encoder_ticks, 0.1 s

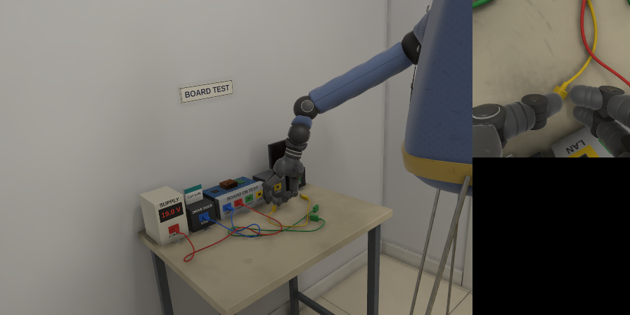R joints 54 62 -84 100 -46 -15 64, 699 -372 36, 23 24 -94, 56 76 33, 9, tips 0 1 170, 15 27 160, -15 36 179. Torso joints 915. Base. Camera 53 648 585, 60 -74 -29, -79 -60 -10
2661,2748,1089,3188,1522,1872,2778,9,0,1,170,15,27,160,-15,36,179,915,0,0,2048

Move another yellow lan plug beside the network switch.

2653,2744,1088,3179,1530,1872,2771,9,0,1,170,15,27,160,-15,36,178,915,0,0,2048
